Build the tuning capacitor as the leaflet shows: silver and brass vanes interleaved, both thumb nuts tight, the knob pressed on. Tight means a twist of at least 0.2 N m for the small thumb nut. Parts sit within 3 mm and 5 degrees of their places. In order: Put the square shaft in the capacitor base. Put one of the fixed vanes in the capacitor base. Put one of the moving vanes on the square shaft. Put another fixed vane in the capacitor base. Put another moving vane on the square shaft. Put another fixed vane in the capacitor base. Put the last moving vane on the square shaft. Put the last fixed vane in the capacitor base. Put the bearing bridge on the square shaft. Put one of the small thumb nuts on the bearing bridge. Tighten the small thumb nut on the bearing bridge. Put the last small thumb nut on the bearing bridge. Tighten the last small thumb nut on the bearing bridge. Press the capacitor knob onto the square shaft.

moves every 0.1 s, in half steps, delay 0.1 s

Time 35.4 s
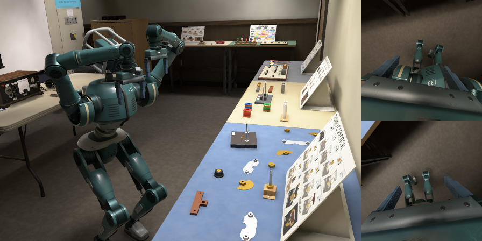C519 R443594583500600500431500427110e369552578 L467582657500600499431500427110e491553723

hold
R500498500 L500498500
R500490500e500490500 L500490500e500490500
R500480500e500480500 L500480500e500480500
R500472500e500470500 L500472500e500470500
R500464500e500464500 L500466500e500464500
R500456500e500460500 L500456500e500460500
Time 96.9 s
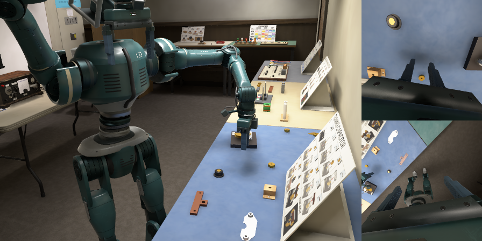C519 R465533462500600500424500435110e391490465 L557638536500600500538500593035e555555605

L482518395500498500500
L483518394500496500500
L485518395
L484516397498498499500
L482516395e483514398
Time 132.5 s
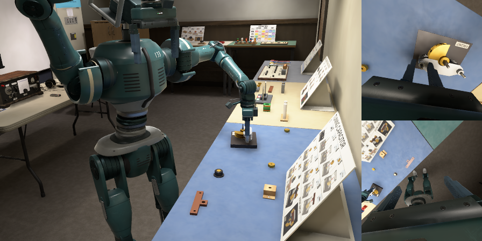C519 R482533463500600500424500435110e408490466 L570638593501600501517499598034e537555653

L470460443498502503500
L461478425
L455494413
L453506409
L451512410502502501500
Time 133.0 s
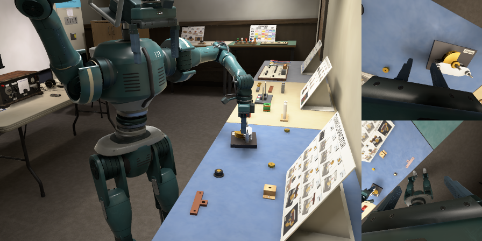C519 R482533463500600500424500435110e408490466 L559633572500600500518500598046e551554642

L451514410
L451516410499502502500
L454518410
L454518410e552502377
L451518410e541500372
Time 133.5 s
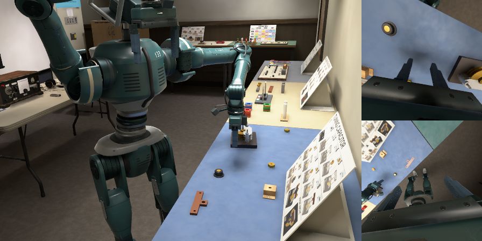C519 R482533463500600500424500435110e408490466 L547638546500600500520500598046e570555611

L454516410e526508373
L454516410500502500500
L453518411
L451518410499502502500
L453518409
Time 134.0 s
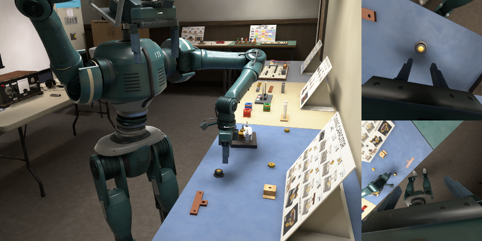C519 R482533463500600500424500435110e408490466 L535643523500600501521499598046e573559577

L454518410e477518399
L454516410e467516399
L453516411500502500500
L453518411
L457516417
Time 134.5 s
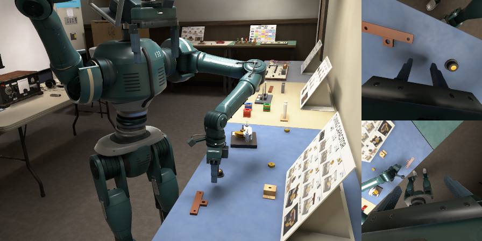C519 R482533463500600500424500435110e408490466 L521648496500600501522499598046e564565550

L463514426497502500500
L472510443
L479508460
L489504475
L495502486
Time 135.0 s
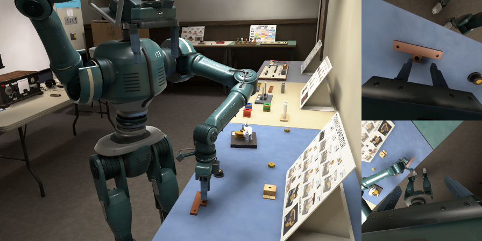C519 R482533463500600500424500435110e408490466 L514651481500600500523500597046e555569538

L498502493
hold
L500500500
hold
hold
L501510498
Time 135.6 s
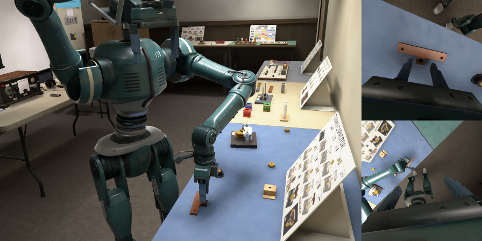C519 R482533463500600500424500435110e408490466 L514651480500600500523500597046e554569538

L501520496
L501522496
L502520497
L500518500
L500516500
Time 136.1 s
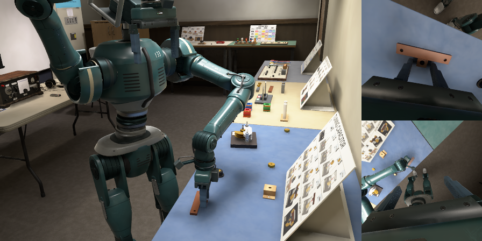C519 R482533463500600500424500435110e408490466 L514656480500600500523500597046e553572537

hold
hold
L500502500500500500460
L500502500500500500460
L500500497500500500460
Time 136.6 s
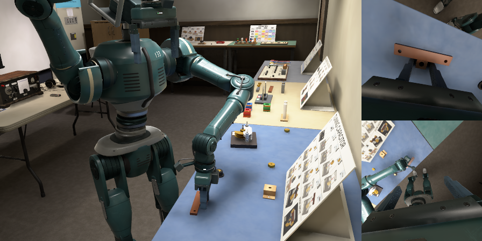C519 R482533463500600500424500435110e408490466 L514657480500600500523500597033e552573537

hold
hold
hold
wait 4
L500496500
L500490500
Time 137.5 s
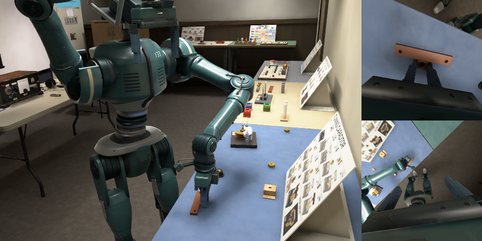C519 R482533463500600500424500435110e408490466 L514657480500600500523500597025e552573537

L500476503499502502500
L505464511499508502500
L519464539500528500500e533466526
L532472568500548500500e548462550
L541478587500560500500
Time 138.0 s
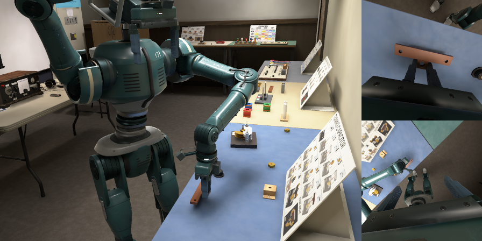C519 R482533462500600500424500435110e408491466 L519649490500600500548500588025e560566544

L543482593500564500500
L542484595500566500500
L542484592500566500500
L543484593501566498500e534464589
L543484593501566498500e526466590
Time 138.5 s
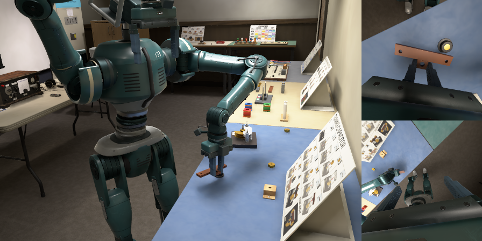C519 R482533463500600500424500435110e408490466 L531644517500600500590500543025e572557567

L543484593500566500500e521470604
L545486592500564500500e513474608
L545484592500566497500
L545484592501566498500e491494627
L545484592500566500500e474510642
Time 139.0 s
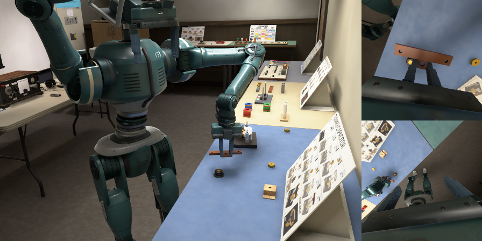C519 R482533463500600500424500435110e408491466 L542639543500600500598500481025e573552599

L545484592500566500500e459512641
L543484593500566497500
L543484593500568497500
L543484593501568498500
L545484592501566498500
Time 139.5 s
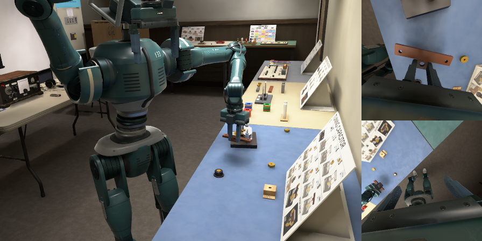C519 R482533463500600500424500435110e408490466 L554634569500600500568500426025e556555637

L546486593501566498500
L546488593501566498500e407508576
L546490593501568498500e414504561
L543494591501566498500e427498543
L539498583501560498500e439494532
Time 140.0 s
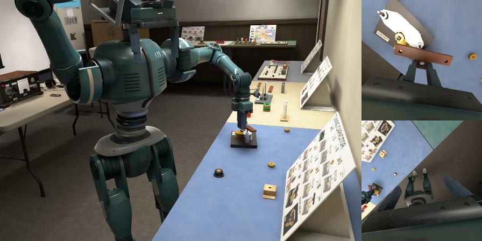C519 R482533463500600500424500435110e408491466 L565632595500600500513500401025e532556656

L534498569501552498500e454494523
L526500553501540498500
L517502537501528498500
L511502523501518498500
L508500513500510500500
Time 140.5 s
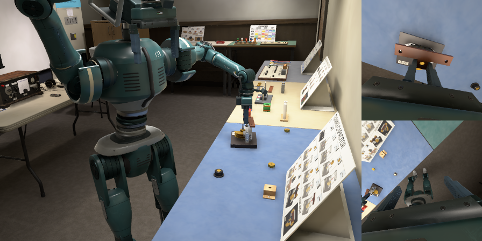C519 R482533463500600500424500435110e408490466 L570632606500600500484500401025e524554660

L504500505500504500500
hold
hold
hold
hold
L492502501
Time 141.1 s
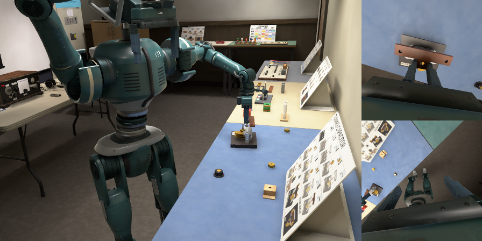C519 R482533463500600500424500435110e408490466 L571632606500600500483500402025e524554660

L482506504501502498500
L478508504
L480506503503500500500
L489506502
L496506502
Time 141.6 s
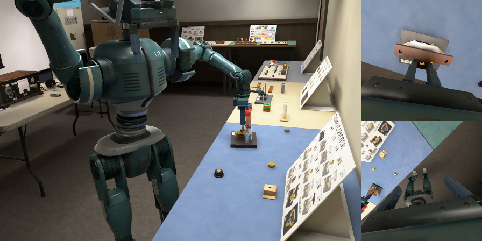C519 R482533463500600500424500435110e408490466 L566634607501600502482502402025e521553661

L500506500
L500506500
L500506500
L500508500
L500508500
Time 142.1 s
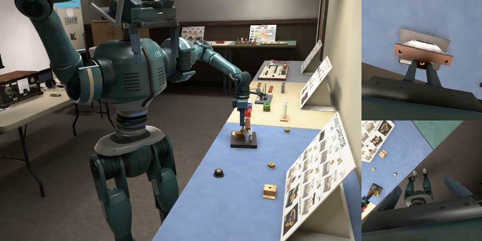C519 R482533463500600500424500435110e408490466 L566636607501600502482502402025e522553660

L500508500e500506500
L500508500e500506500
L500508500e500506500
L500508500e504502498
L500508500
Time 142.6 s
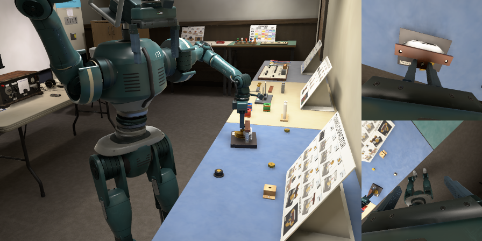C519 R482533463500600500424500435110e408491466 L566638607501600502482502402025e522554660

L500508500
L500510500
L500508500
L500504500
hold
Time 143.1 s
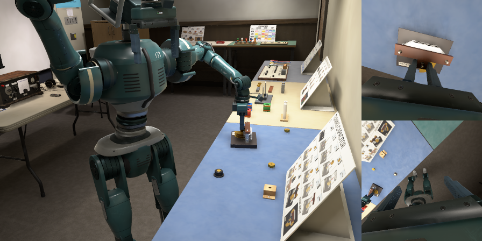C519 R482533463500600500424500435110e408491466 L566640607501600501482502402025e523554660

hold
L500502500500500500515
hold
hold
hold
L500488500
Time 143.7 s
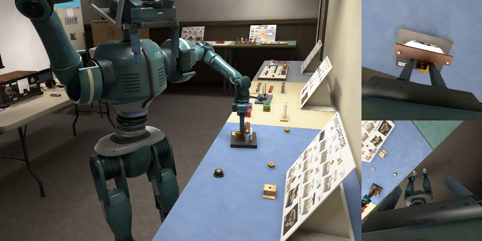C519 R482533463500600500424500435110e408491466 L566640607501600501482501402040e523554660

L498470499499498502500
L501462478499482502508
L504466444499456502500e535512486
L508480414499434502500e567522469
L510496401499422502500e587518455
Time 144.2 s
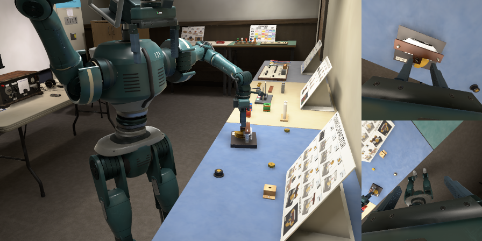C519 R482532463500600500424500435110e408490466 L567633596500600500512500401048e530556657

L514508399499418502500
L520518401499418502500
L527526401499418502500
L532532405499418502500
L534536406499418502500
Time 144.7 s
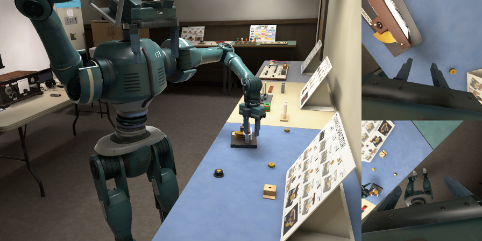C519 R482533463500600500424500435110e408490466 L573637571500600500573500432048e557554635

L534538409500422500500
L534538413500426500500e555494397
L533536418499428502500e542498402
L528530431498440499500
L519522450498456499500
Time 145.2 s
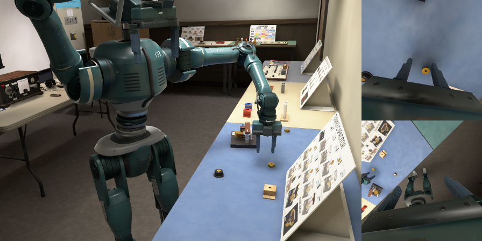C519 R482533462500600500424500435110e408490466 L583648546500600501600500501048e571554608

L514514468500470500500
L509508481500484500500
L504504491498492499500
hold
L502500501500500500500
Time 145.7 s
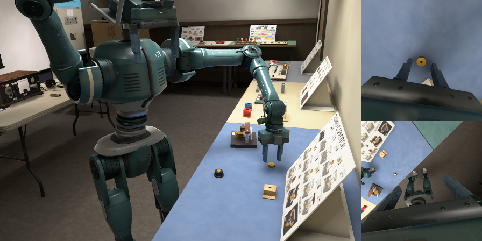C519 R482533463500600500424500435110e408490466 L586650541500600500599500517048e573555602

hold
L500500500
hold
hold
L500510500
L497520500
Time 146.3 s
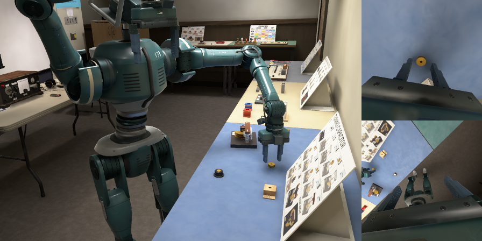C519 R482533463500600500424500435110e408490466 L586651541500600500599500517048e573555602

L497522500
L498518499
L500516500
L500516500
hold
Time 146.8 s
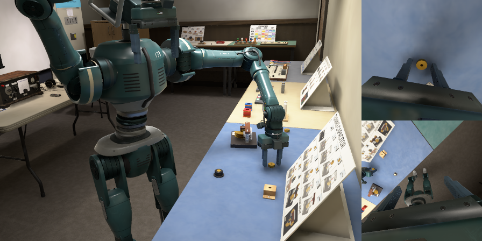C519 R482533463500600500424500435110e408490466 L585656541500600500599500516048e573557600

L500502500
L500500500500500500460
L500500500500500500460
L500500500500500500460
L500500500500500500463
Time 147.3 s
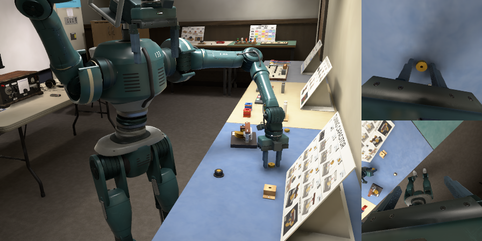C519 R482533463500600500424500435110e408490466 L585657541500600500599500516033e573557600

hold
hold
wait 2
L500496500
L499488502
L499472504500498500500
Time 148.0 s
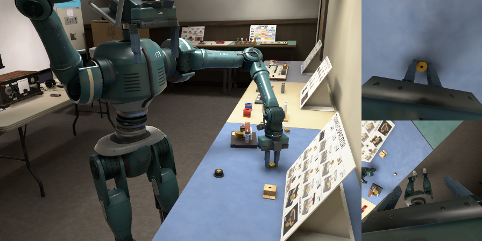C519 R482533463500600500424500435110e408490466 L585656541500600500599500516026e573557600

L497458510500490500500
L486458539500460500500
L475464568499432502500
L469470584499420502500
L468472588502416501500
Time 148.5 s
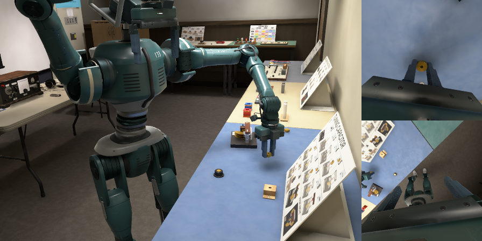C519 R482533463500600500424500435110e408490466 L581646551500600499586500551026e567554619

L469472586502414501500
L468472585502414501500
L466474587500414503500e426506587
L469474586500416503500e418514586
L471476578502422501500
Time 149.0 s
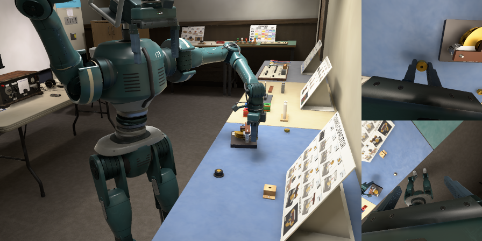C519 R482533463500600500424500435110e408490466 L572638576500600499521501598026e548556645

L475480568502432501500
L481484553502448501500
L486488539502464501500
L491494523500478500500
L496498512500486500500e485506507
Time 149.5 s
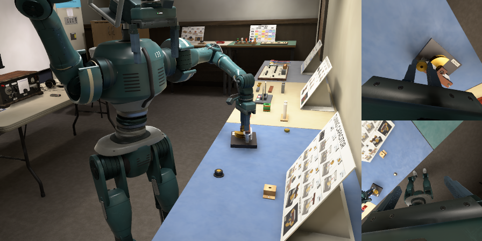C519 R482533463500600500424500435110e408490466 L566634591500600500470500595026e533557655

L499498504e492506504
Le498506499
hold
hold
hold
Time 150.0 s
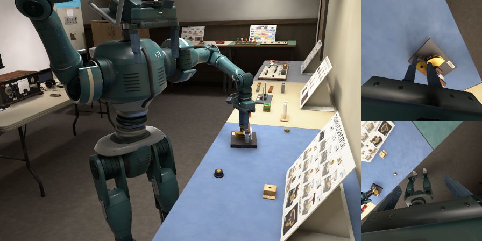C519 R482533463500600500424500435110e408490466 L565633592500600500466500594026e532558656

L509502501
L516504505502500501500
L520504507
L519504504501500498500
L512504504501500498500
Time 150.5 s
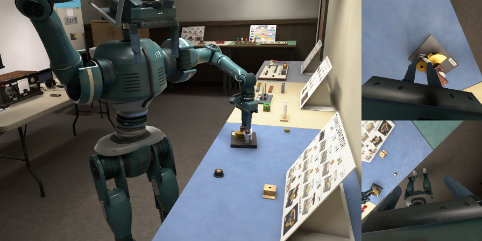C519 R482533463500600500424500435110e408490466 L570634593500600501466499594026e534558655

L503506502
L500506500
L500504500
L500504500
L500504500
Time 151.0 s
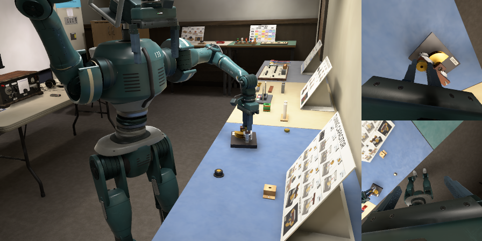C519 R482533463500600500424500435110e408490466 L570636593500600501466499594026e535557654

L500504500
L500504500
L500504500
hold
hold
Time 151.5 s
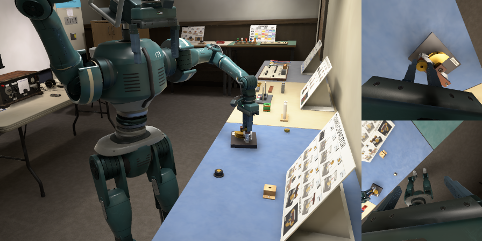C519 R482533463500600500424500435110e408490466 L570637593500600501466499594026e535557654

L500502500500548500500
L500502500500598500500e505492496
L498502499500612500500
L498502499500614500500e505492496
L498502499502614501500
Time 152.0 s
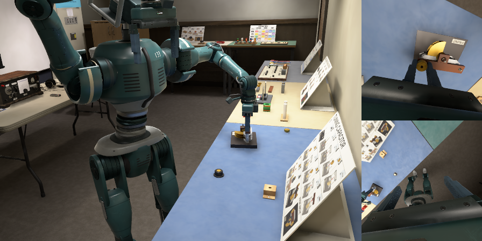C519 R482533463500600500424500435110e408490466 L570637593500600501543499590025e536555654

L498502499500616500500e505494496
L498502499500616500500
L498502499500614500500e502496497
L498502499500614500500
L498502499500614500500e504494498
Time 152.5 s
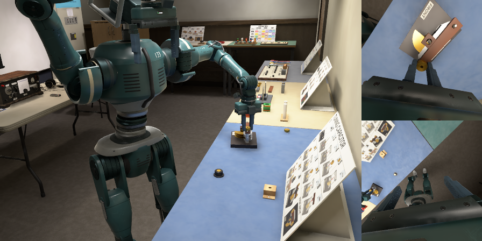C519 R482532463500600500424500435110e408490466 L570637593500600501600500492025e537553653

L498504499501616498500
L497504500501616498500
L497504500500616500500e504496498
L497504500500616500500
L497504500500614500500
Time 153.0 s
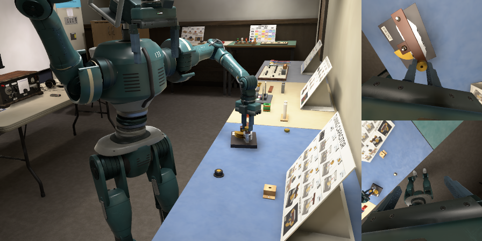C519 R482533463500600500424500435110e408490466 L570637593501600501539501408025e538551653

L497504500502614501500e504498498
L497504500502616501500
L497504500500614500500
L497504500500614500500e504492498
L497504500502606501500
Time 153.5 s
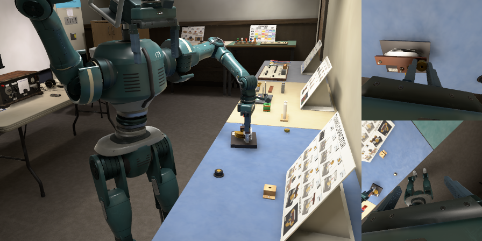C519 R482532463500600500424500435110e408490466 L570637593500600501437501422025e538549652

L497504500500566500500
L497504500500524500500
hold
hold
L500500500500500500500
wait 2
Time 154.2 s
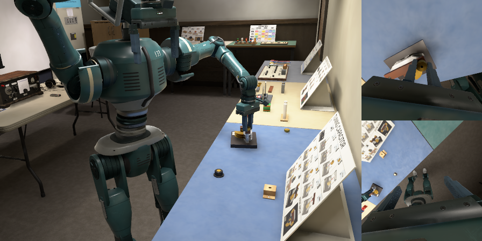C519 R482533463500600500424500435110e408490466 L570637593500600501423501437025e539548652

hold
L500500500500500500513
hold
hold
hold
L500500500500496500500
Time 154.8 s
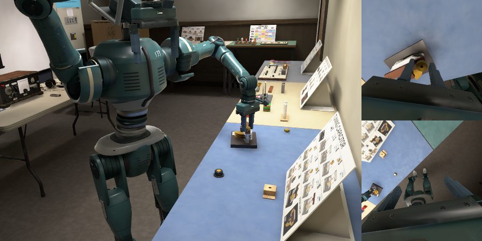C519 R482533463500600500424500435110e408490466 L570637593500600501423501436038e539548652

L500502500500462500500
L500502500500418500500
L499502502500394500500e499506502
L500500500500390500500
L500500500500390500500e498508503
